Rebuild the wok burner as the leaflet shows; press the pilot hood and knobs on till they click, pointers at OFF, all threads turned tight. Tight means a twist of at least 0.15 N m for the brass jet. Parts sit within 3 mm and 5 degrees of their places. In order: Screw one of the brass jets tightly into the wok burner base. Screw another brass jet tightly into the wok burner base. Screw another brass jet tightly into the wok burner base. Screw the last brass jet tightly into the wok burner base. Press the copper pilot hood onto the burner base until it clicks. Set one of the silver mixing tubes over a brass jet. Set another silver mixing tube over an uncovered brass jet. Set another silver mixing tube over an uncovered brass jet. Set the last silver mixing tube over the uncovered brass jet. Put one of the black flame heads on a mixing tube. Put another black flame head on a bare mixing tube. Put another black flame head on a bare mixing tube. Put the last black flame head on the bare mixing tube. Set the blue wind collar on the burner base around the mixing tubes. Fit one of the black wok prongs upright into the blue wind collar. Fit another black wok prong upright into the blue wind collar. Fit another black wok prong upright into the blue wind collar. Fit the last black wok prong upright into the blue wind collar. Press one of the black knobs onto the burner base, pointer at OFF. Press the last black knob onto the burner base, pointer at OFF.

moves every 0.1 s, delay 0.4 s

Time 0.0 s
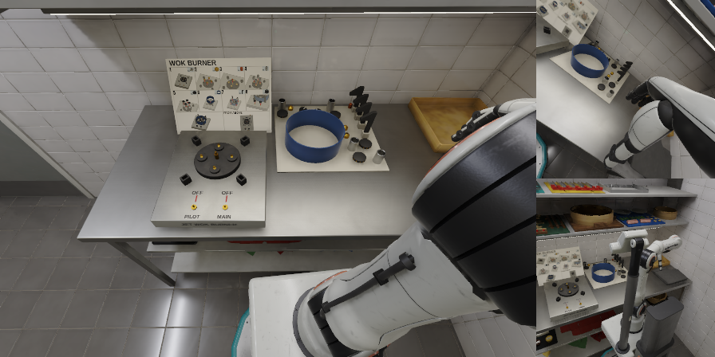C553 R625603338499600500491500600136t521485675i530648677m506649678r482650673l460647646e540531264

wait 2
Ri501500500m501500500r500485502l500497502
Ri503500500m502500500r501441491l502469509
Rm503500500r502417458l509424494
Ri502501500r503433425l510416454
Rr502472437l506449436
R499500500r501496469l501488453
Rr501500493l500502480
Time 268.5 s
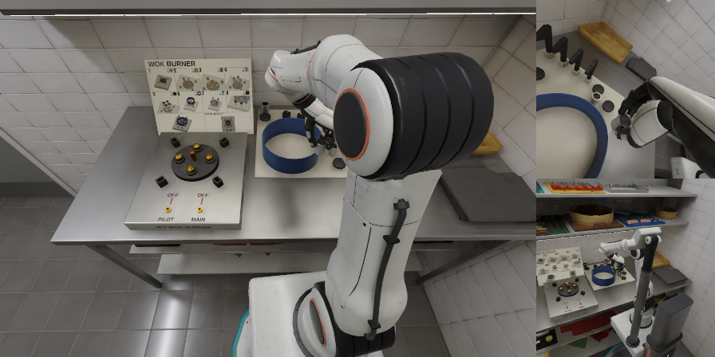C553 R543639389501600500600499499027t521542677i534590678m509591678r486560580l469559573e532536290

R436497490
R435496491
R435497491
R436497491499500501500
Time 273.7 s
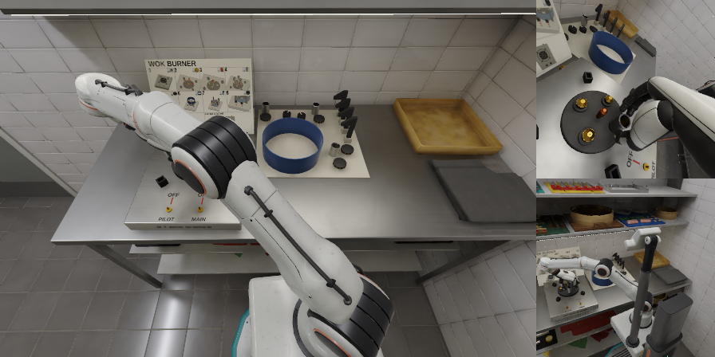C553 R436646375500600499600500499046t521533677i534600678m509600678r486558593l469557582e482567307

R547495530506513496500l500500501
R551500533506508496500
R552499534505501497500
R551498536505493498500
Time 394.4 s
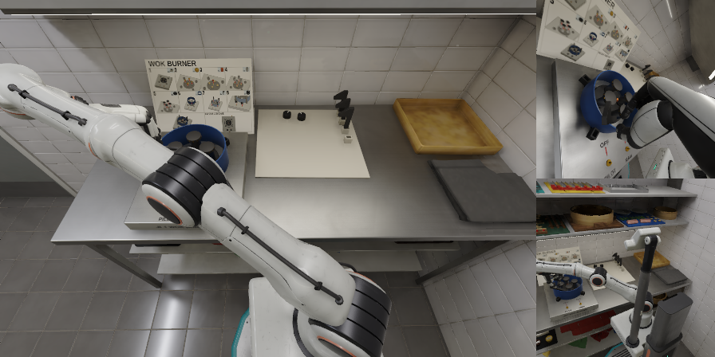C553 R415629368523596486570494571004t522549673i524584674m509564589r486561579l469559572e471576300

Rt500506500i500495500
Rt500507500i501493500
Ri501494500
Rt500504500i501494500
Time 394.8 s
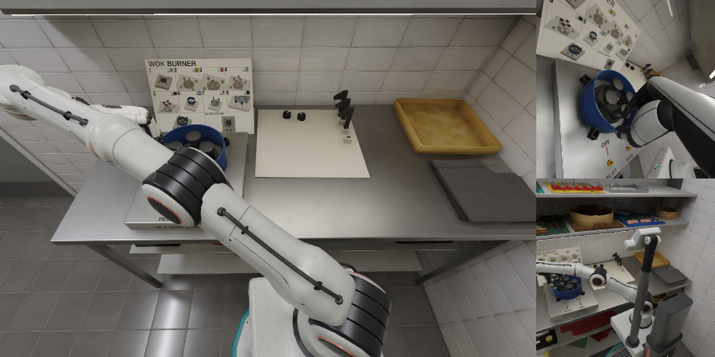C553 R415630369523596485570494571011t521544677i522591678m509562600r486557589l470556581e470576300

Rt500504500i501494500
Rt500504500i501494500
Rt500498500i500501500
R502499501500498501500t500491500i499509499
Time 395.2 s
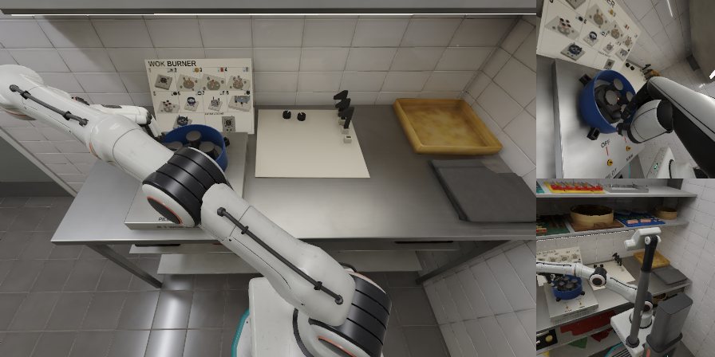C553 R415629369523596485570494571000t521551677i523583679m509562605r486557593l470555585e470576300

R503499504501496503500t500486500i498515500
R504499508502494505500t500484500i498517500
R503499510502491507500t500483500i499518500
R503499513501489509500t500482500i500517500
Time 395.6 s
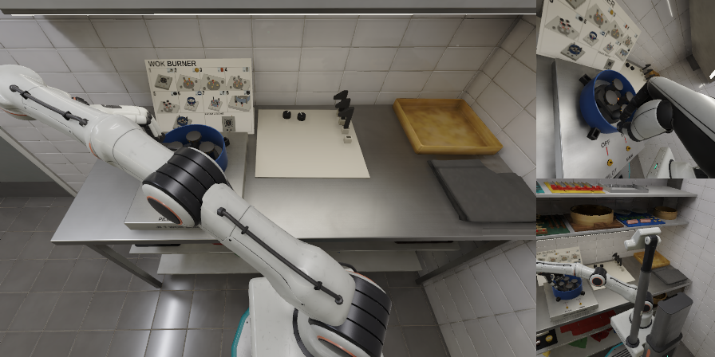C553 R415629369523596485570494571000t522553677i523579678m509562605r486557593l470555585e470576300

R504499514501488510500t500486500i500514500
R504500516501487511500
R504500517501486512500
R504500518500485513500
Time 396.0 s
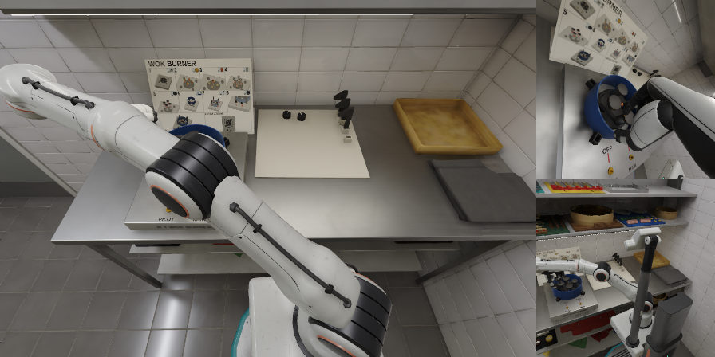C553 R415630373517598489562498579028t522532677i522601678m509562606r486557593l470555585e476568299

R505500519500484513500
R505500520499483513500
R505500520498484513500
R504501515499489510500
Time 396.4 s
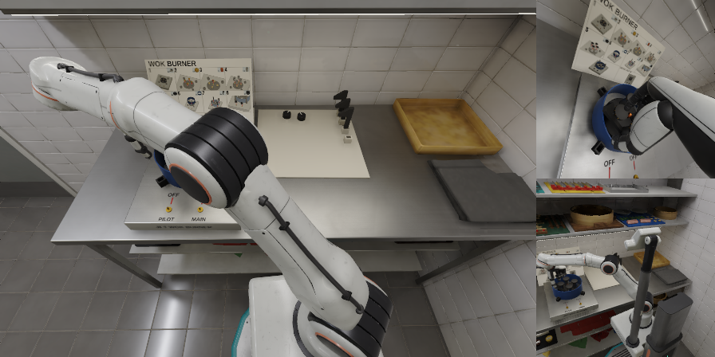C553 R416631380504599490544507590044t521522677i522612678m509562606r486557593l470555585e487556297

R503503508500494506500
R501503502
hold
hold
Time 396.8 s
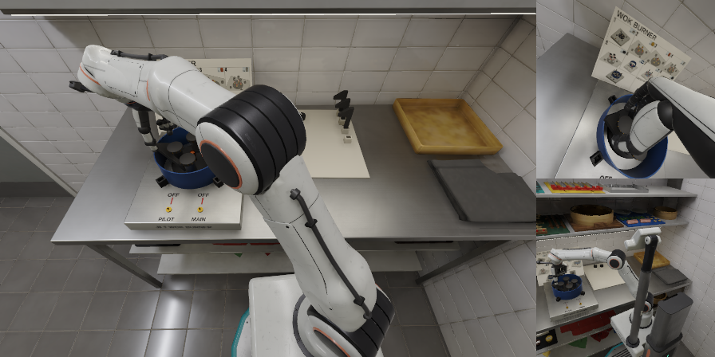C553 R416633389490599486520516597044t521521677i522612678m509562606r486557593l470555585e497549297

hold
hold
hold
R502499500
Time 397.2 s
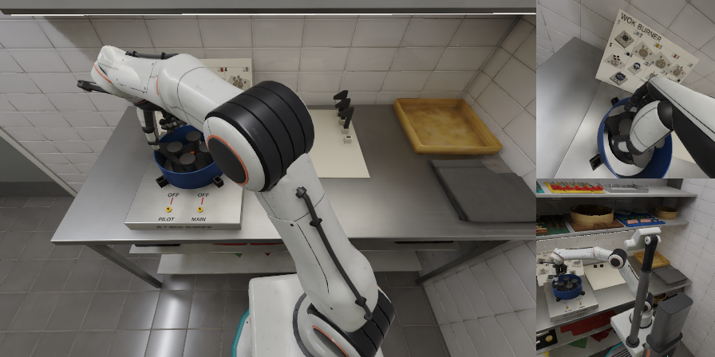C553 R416634390487598486516516597044t521521677i522612678m509562606r486557593l470555585e500548297

R503499500
hold
R502498499
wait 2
R500503499500502500500
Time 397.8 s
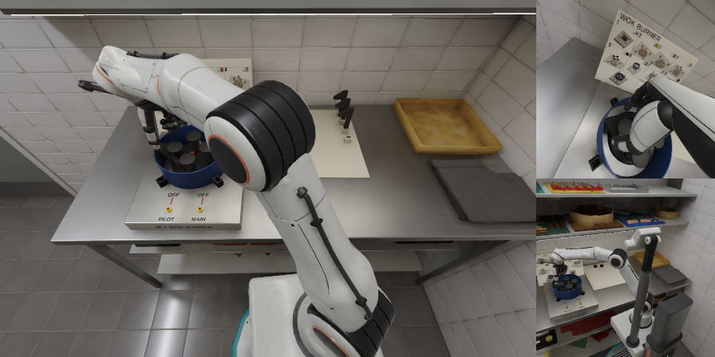C553 R416634390487598486516516597044t521521677i522612678m509562606r486557593l470555585e500548297

R499507499501505500500
R498510499501505500500
R499511499500504500500
R500511499
R500511499500501500500
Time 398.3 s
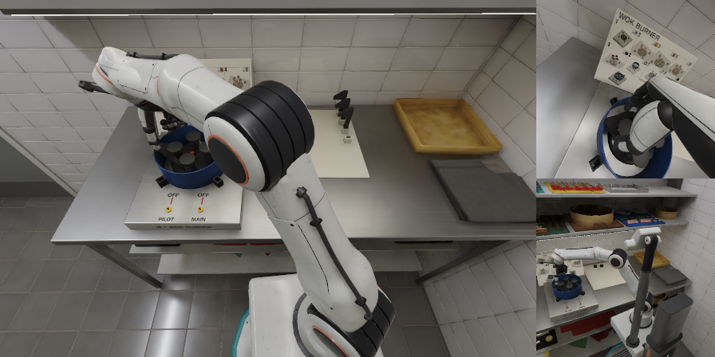C553 R416635390487598486518516597044t521521677i522612678m509562606r486557593l470555585e499548297

R501511498
R501511499
R501509499
R501508499
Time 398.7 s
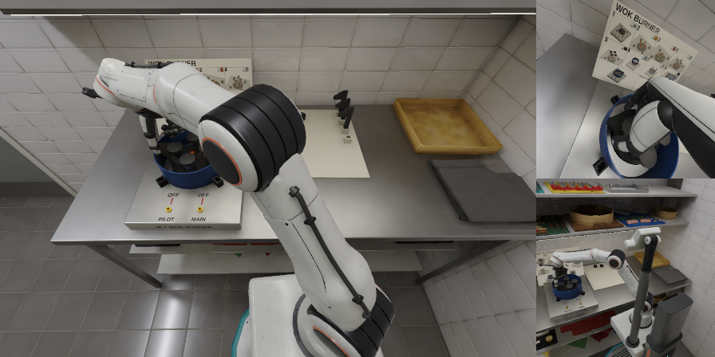C553 R416640390486598487523516596044t521521677i522612678m509562606r486557593l470555585e498549298

hold
hold
hold
hold
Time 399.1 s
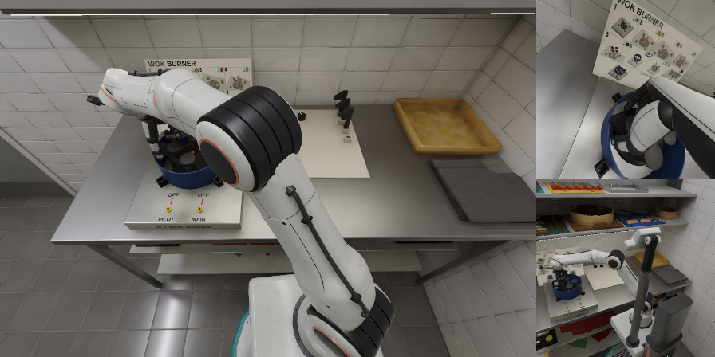C553 R416645390487598487524516596044t521521677i522612678m509562606r486557593l470555585e497550299

Rt500506500i500497500
Rt500508500i500495500
Ri500495500
Rt500505500i500495500
Rt500499500i500495500
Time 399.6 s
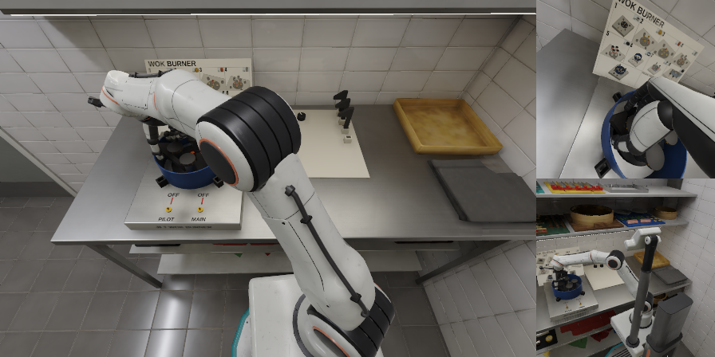C553 R415646390486598487524516596044t521522677i522612678m509562606r486557593l470555585e496550299

Ri500495500
Ri500495500
Rt500508499i500494499m500500499r500500499l501500499
Rt501515498i501489498m500500495r500501496l501501496
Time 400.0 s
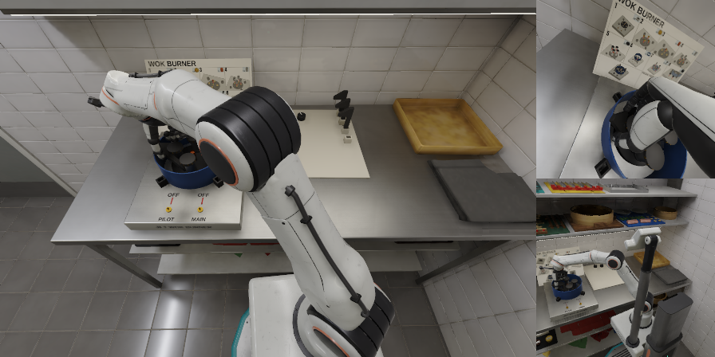C553 R415646390486598487524516596034t521528677i522605678m509562606r486557593l470555585e496550299

Rt501520496i502483496r500500496
Rm500500495r500500496l501501496
Rt501519496i502482496m500500496r500500496l501501496
Rm500500496r500501496
Rm500500496r500501496l500501497
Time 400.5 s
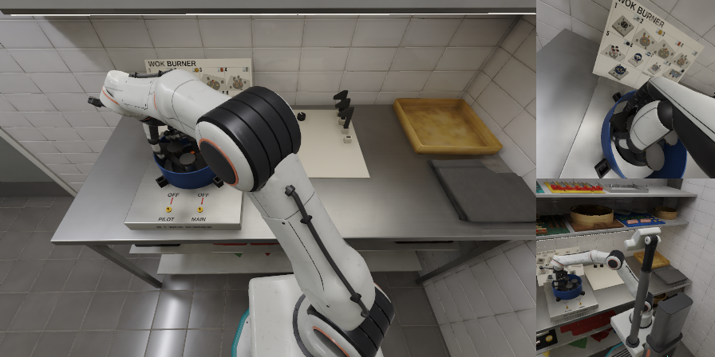C553 R415646390486598487524516596031t522529677i522602678m509562602r486557591l470556582e496550299

Rm500500496r500501496l500501497
Rm500500496r500501496l500501497
R500498499499499501500m500500496r500501497l500501497
R499497498497497503500
